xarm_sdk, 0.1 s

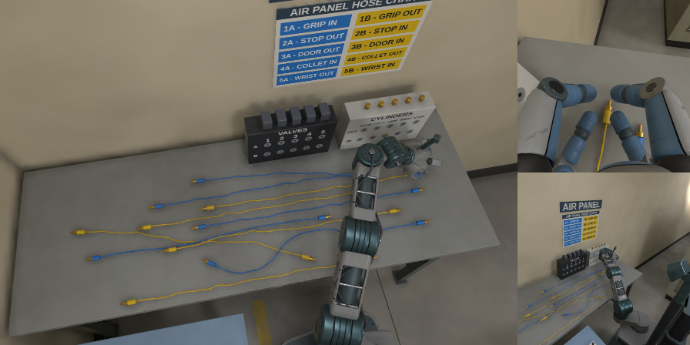R 578 -403 88, 2 -74 -67, -71 46 -53, 32, tips 0 -25 158, 25 0 157, 0 25 157, -25 0 157. Base. Camera 176 332 1226, 43 -16 -89, -33 -94 1
arm.set_servo_cartesian([577.5, -403.1, 88.3, -141.7, -31.1, -145.5])
arm.set_gripper_position(168)
arm.move_thumb(0.0, -25.5, 157.6)
arm.move_index(25.0, 0.0, 157.1)
arm.move_middle(0.0, 25.2, 157.3)
arm.move_ring(-25.3, 0.0, 157.3)
base.move(0.0, 0.0, 0.0)

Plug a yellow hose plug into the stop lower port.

arm.set_servo_cartesian([573.6, -407.3, 74.1, -142.5, -31.0, -153.6])
arm.set_gripper_position(169)
arm.move_thumb(0.0, -25.7, 157.7)
arm.move_index(25.9, 0.0, 157.7)
arm.move_middle(0.0, 25.1, 157.8)
arm.move_ring(-25.4, 0.0, 157.9)
base.move(0.2, 0.0, 0.0)
